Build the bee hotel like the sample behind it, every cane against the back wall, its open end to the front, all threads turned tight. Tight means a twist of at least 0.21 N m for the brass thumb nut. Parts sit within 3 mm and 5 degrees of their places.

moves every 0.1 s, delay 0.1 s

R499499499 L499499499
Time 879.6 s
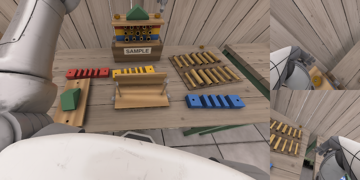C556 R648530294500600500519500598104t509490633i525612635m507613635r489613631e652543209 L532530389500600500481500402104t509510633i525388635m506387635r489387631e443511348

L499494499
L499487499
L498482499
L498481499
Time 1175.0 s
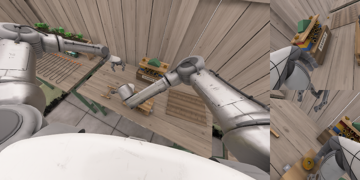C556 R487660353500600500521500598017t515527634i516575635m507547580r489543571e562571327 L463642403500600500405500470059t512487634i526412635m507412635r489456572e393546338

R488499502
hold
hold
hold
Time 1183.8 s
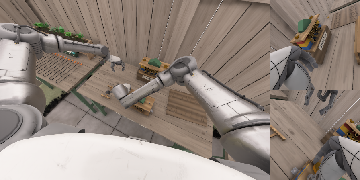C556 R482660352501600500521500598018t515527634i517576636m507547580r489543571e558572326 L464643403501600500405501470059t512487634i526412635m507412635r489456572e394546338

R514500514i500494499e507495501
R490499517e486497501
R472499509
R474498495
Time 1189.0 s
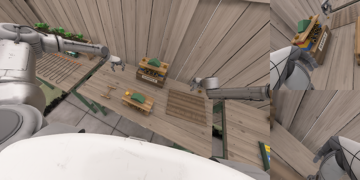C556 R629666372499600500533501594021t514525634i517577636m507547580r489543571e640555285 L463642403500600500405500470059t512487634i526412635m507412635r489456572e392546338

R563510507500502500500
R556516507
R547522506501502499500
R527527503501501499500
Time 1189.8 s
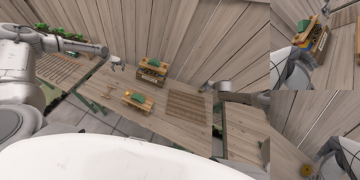C556 R663681376499600499535501594021t514525634i517577636m507547580r489543571e633575287 L463642403500600500405500470059t512487634i526412635m507412635r489456572e392546338

hold
hold
hold
hold
R498499499
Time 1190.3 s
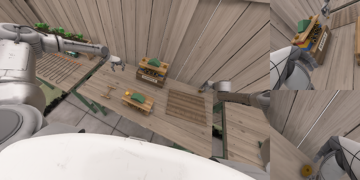C556 R663681376500600500536500593021t514525634i517577636m507547580r489543571e633576287 L463642403500600500405500470059t512487634i526412635m507412635r489456572e392546338

hold
hold
hold
R497506498
R496512499
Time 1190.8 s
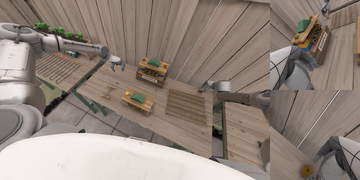C556 R663681376500600500536500593021t514525634i517577636m507547580r489543571e633576287 L463642403500600500405500470059t512487634i526412635m507412635r489456572e392546338

R496516499
R498514499501501499500
R498509498
R499502498
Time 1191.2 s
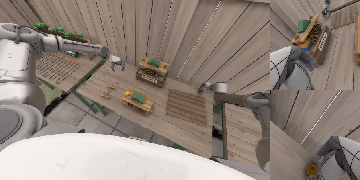C556 R662688377500600500536500593021t514525634i517577636m507547580r489543571e630582287 L463642403500600500405500470059t512487634i526412635m507412635r489456572e392546338

R499499497500500500500
Rt500501500i499498500
Rt501505500i500494500
hold
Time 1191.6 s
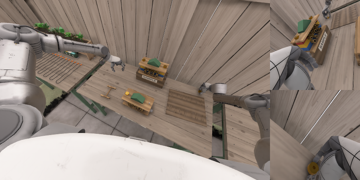C556 R662688377500600500536500593021t514525634i516577636m507547580r489543571e630584287 L463642403500600500405500470059t512487634i526412635m507412635r489456572e392546338

Ri500493499
Rt500503500i500493499
Rt501503500i500496500
Rt500504499i500496499m500500499
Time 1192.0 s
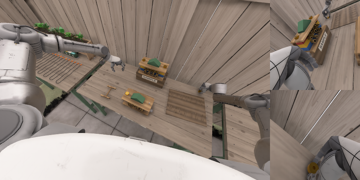C556 R662688377500600500536500593014t515529634i516571635m507547580r489543571e630584287 L463642403500600500405500470059t512487634i526412635m507412635r489456572e392546338

Rt501511497i502489497m500500497r500501497
Rt501518494i503482493m500500496r500500497
Rt501519494i503481493r500500497
Rt502520494i503480493m500500497r500500497
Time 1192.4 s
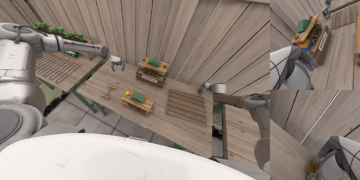C556 R662688377500600500536500593012t515530634i517569635m507547578r489544569e630584287 L463642403500600500405500470059t512487634i526412635m507412635r489456572e392546338

Rt502520494i503482494m500500497r500500497
Rt502520494m500500497r500500497
Rt502520494m500500497r500501497
Rt501520494m500500497r500501497
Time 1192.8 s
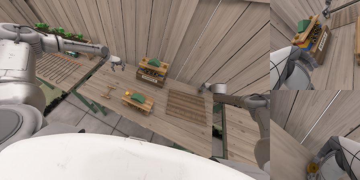C556 R662689377500600500536500593011t515530634i517568635m507547574r489544566e630584287 L463642403500600500405500470059t512487634i526412635m507412635r489456572e392546338

Rt501520494m500500497r500501497
Rt502520494m500500497r500501497
Rt502520494m500500497
R499497498t502520494m500501498r500501498
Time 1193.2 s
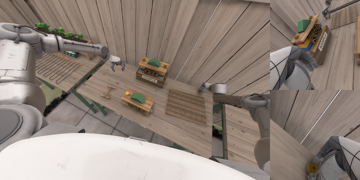C556 R662689377500600500536500593011t515530634i517569635m507547571r489545562e629584287 L463642403500600500405500470059t512487634i526412635m507412635r489456572e392546338

Rt502520494m500501498r500501499
Rt502520494m500502499
Rt502520494m500501499
Rt502520494
R498493497t502520494
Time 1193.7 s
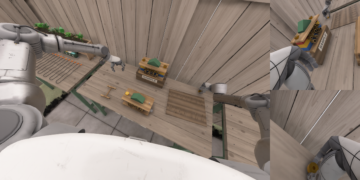C556 R662688377500600500536500593012t515530634i517569635m507549568r489546560e630583287 L463642403500600500405500470059t512487634i526412635m507412635r489456572e392546338

R498482497t502520494
R495467497500499500500t502520494
R487453495500498500500t502520494
R472453490500495500500t502520494
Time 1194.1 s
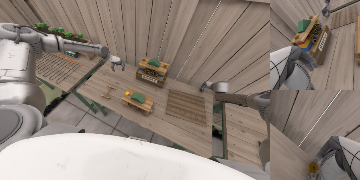C556 R661682376500600500536500593012t515530634i517569635m507549568r489546560e634576286 L463642403500600500405500470059t512487634i526412635m507412635r489456572e392546338

R455464484500491501500t502520494e515457492
R442476481499489501500t502520494e510469492
R437483480499488501500t502520494e506478495
R435487480499487501500t502520494e503484498
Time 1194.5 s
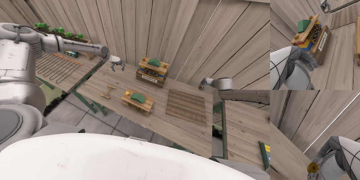C556 R645666372501600501526499597012t515530634i517569635m507549568r489546560e642558280 L463642403500600500405500470059t512487634i526412635m507412635r489456572e392546338

R435488480499487501500t502520494e501487500
R436487480499487501500t502520494e499490504
R435487481499487501500t502520494
R435487481499488501500t502520494
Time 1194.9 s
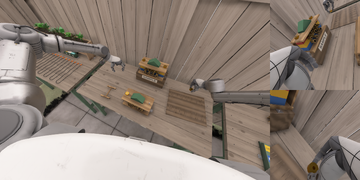C556 R619661364501600501509499600012t515530634i517569635m507549568r489546560e644552278 L463642403500600500405500470059t512487634i526412635m507412635r489456572e392546338

R435487480499488501500
R435487480500487501500e491495517
R435487481500487501500
R436487481499488500500
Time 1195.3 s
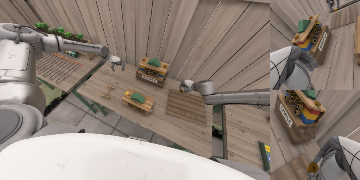C556 R592656356500600501491499600012t515530634i517568635m507549568r489546560e642549282 L463642404500600500405500470059t512487634i526412635m507412635r489456572e392546338

R436487481499488500500e483497526
R437489479500487500500e481500527
R438491476500486501500e479502528
R439495473499486501500
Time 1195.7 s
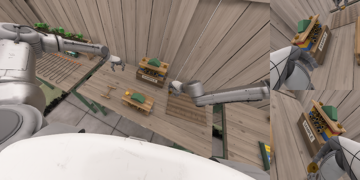C556 R566651349501600500473500596012t515530634i517568635m507549568r489546560e636548291 L463642404500600500405500470059t512487634i526412635m507412635r489456572e393546338

R440497471499486500500
R441499470500486500500e472511529
R444501471500486501500
R456506477500489501500
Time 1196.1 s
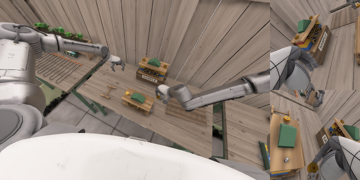C556 R541650337501600500455500589012t515530634i517569635m507549568r489546560e626551303 L463642403500600500405500470059t512487634i526412635m507412635r489456572e392546338

R474514486500494500500
R490515493500497500500
R498508497
R501502498
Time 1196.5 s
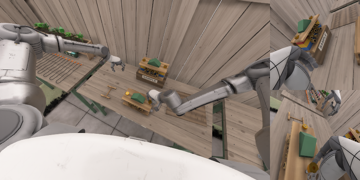C556 R528655331501600500445500584012t515530634i517569635m507549568r489546560e618559309 L463643403501600500405501470059t512487634i526412635m507412635r489456572e393546338

hold
hold
hold
hold
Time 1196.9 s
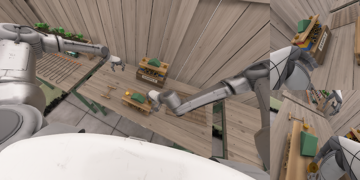C556 R528655331500600500445500583012t515530634i517569635m507549568r489546560e618560308 L463643404500600500405501470059t512487634i526412635m507412635r489456572e393546338

R502500500
hold
R501499500
hold
hold
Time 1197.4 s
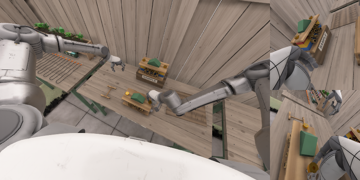C556 R528655331500600500445500583012t515530634i517569635m507549568r489546560e618560308 L463643403500600500405501470059t512487634i526412635m507412635r489456572e393546338

R500501499
R499503500
hold
hold
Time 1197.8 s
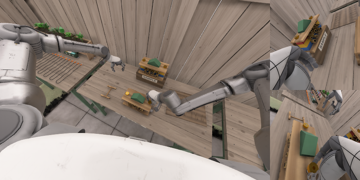C556 R528656332500600500445500583012t515530634i517569635m507549568r489546560e618560308 L463643403500600500405501470059t512487634i526412635m507412635r489456572e393546338

hold
R500503498e498500502
R500505498
R501504499
R501502499
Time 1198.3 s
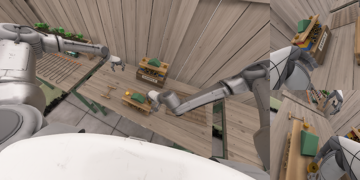C556 R528657332500600500445500583012t515531634i517569635m507549568r489546560e617561309 L463642403500600500405501470059t512487634i526412635m507412635r489456572e393546338

hold
hold
hold
hold
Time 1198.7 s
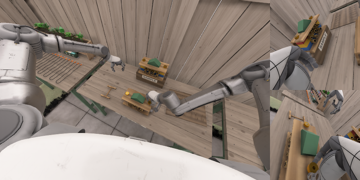C556 R528658332500600500445500583012t515531634i517569635m507549568r489546560e617561309 L463642403500600500405501470059t512487634i526412635m507412635r489456572e393546338

hold
R500499498
hold
hold
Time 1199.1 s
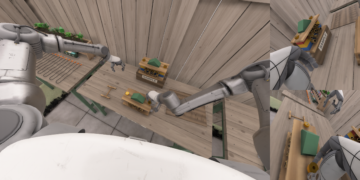C556 R528658332500600500445500583012t515531634i517569635m507549568r489546560e617561309 L463642403500600500405501470059t512487634i526412635m507412635r489456572e393546338

R501499498
hold
R501501498
R501504498
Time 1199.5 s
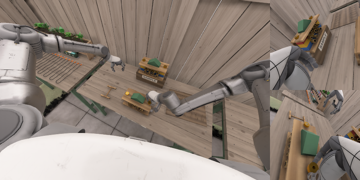C556 R528658332500600500445500583012t515531634i517569635m507549568r489546560e618561309 L463642403500600500405501470059t512487634i526412635m507412635r489456572e393546338

R501505498
hold
Rt504519494i502481494
Rt504519494
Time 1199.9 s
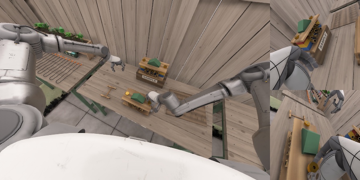C556 R528660332500600500445500583012t515532633i517570635m507549568r489546560e618563308 L463643403500600500405501470059t512487634i526412635m507412635r489456572e393546338

Rt504519494
R501499499499508500500
R501499499499522500500e493514502
R501500499500533500500
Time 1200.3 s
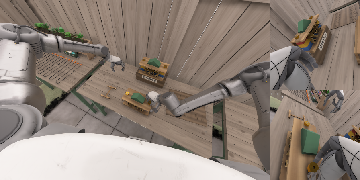C556 R528660332500600500448500585011t516532633i516570635m507549568r489546560e617564308 L463642403500600500405501470059t512487634i526412635m507412635r489456572e393546338

R501500498501537500500e483529504
R501499498501538499500
R501499499500538499500e476529505
R501500499500529499500t502509498i501490498
